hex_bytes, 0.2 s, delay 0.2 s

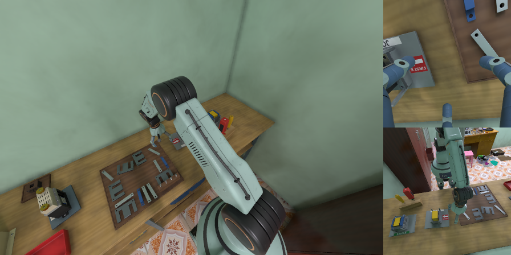R -196 683 528, 10 99 8, -97 9 21, 109, tips 0 -62 147, 54 31 146, -54 32 146. Base. Camera 768, 0 73 68, 100 0 0

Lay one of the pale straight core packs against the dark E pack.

8378C08767AA8113373AB800800800800800800800800800800800800
